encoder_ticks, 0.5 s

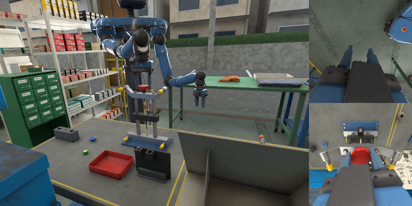R joints -10 73 33 0 -106 -140, 741 -95 1053, -1 0 -100, 50 87 -1, 53. L joints 25 12 98 0 -108 -88, 471 397 801, 3 2 -100, -89 -46 -3, 44. Torso joints 633. Base. Camera 1529 -275 1231, -91 27 -31, 29 95 -4
1929,2876,2425,2046,838,457,53,2331,2186,3162,2047,817,1051,44,633,0,0,2048

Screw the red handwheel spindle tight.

1929,2867,2447,2049,827,1155,44,2332,2185,3166,2047,816,1051,44,633,0,0,2048
